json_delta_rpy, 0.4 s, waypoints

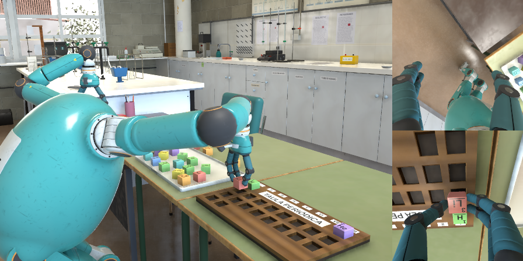R 445 -333 822, 1 0 -100, 6 100 0, 31, tips 0 -24 145, 12 23 146, -12 23 146. L 221 462 979, -1 1 -100, 69 -72 -1, 126, tips 0 75 145, 12 -74 147, -12 -74 147. Base. Camera -268 -1229 1251, 51 83 -23, 85 -53 -2

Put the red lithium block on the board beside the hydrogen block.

{"right": {"position": {"x": -0.5, "y": 1.5, "z": -2.6}, "rotation": {"roll": 0.0, "pitch": 0.0, "yaw": 0.4}, "grip": 0.12, "thumb": {"thumb_x": 0.0, "thumb_y": 10.0, "thumb_z": -3.0}, "index": {"index_x": 0.0, "index_y": -7.0, "index_z": -1.5}, "middle": {"middle_x": 0.0, "middle_y": -7.0, "middle_z": -1.5}}, "left": {"position": {"x": 0.1, "y": -0.3, "z": -0.3}}}
